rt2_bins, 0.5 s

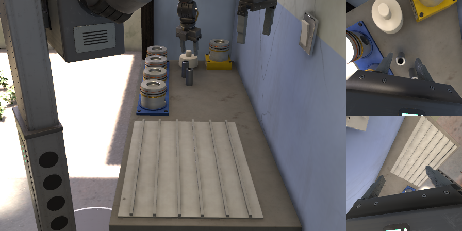R 417 -403 408, 0 0 -100, -97 -26 0, 110. L 648 279 119, 17 10 -98, 40 -92 -3, 60. Base. Camera -282 -1169 700, 44 76 -47, 87 -50 2

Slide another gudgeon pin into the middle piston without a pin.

0 128 128 128 128 128 128 0 90 66 129 110 158 87 116 128 128 128
